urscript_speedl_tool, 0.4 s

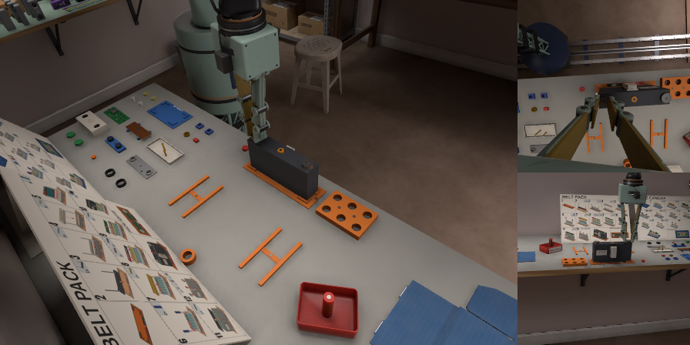R -54 484 629, 0 100 0, 56 0 -83, 22. Base. Camera 606, -7 71 70, 100 9 0

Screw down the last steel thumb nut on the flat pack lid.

speedl(in_tool([0.000, 0.000, 0.000, 0.00, 0.00, 1.53]), a=5)
rq_move(231)
set_base([0.000, 0.000, 0.000])
